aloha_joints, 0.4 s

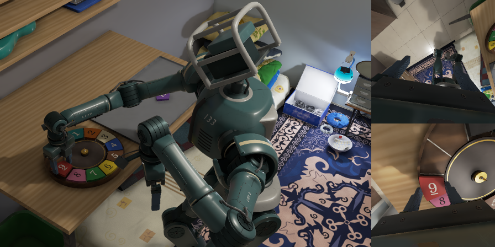R joints 60 21 -55 61 -125 95 77, 578 -193 57, -1 0 -100, -73 -68 1, 57. L joints 122 63 -85 118 -59 111 -118, 329 259 387, 0 0 -100, 0 -100 0, 110. Torso joints 375. Base. Camera 495 1154 1412, -20 -73 -65, -98 21 6
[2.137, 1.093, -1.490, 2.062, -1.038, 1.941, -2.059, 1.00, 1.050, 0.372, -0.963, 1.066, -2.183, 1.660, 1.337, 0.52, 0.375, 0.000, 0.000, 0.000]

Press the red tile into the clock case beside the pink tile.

[2.138, 1.092, -1.490, 2.062, -1.037, 1.941, -2.058, 1.00, 1.025, 0.370, -0.969, 1.050, -2.190, 1.616, 1.321, 0.42, 0.375, 0.000, 0.000, 0.000]
